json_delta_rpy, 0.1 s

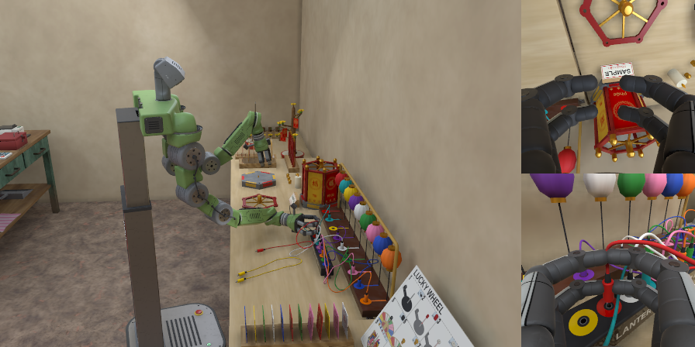R 641 -233 85, 65 -76 3, -76 -65 -1, 0, tips 18 -6 130, 18 5 131, -18 10 128, -18 -11 128. L 562 247 233, 29 3 -96, 33 94 13, 21, tips 19 18 131, 18 -18 131, -18 -19 131, -18 19 131. Base. Camera -169 -1919 1019, 29 89 -34, 95 -31 0

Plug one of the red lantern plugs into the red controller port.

{"right": {"position": {"x": -2.0, "y": -1.0, "z": 0.0}}}
